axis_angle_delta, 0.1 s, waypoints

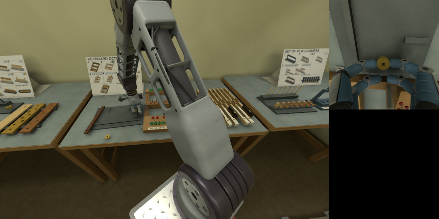R 839 -25 23, -4 -7 -100, 92 -39 -1, 22, tips 18 -20 131, 18 18 132, -18 13 130, -18 -14 130. Base. Head -35 43. Camera 290 142 542, 60 -42 -68, -58 -82 0

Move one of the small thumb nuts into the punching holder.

position: 0.0 0.0 -1.3; rotation: 0.34 -0.91 -0.24 0.2; gripper: 0.6; thumb: 0.0 0.4 -0.1; index: 0.0 -0.7 -0.4; middle: 0.0 -0.2 -0.1; ring: 0.0 0.3 -0.1
base: 0.0 0.0 0.0
head: 0.2 0.1
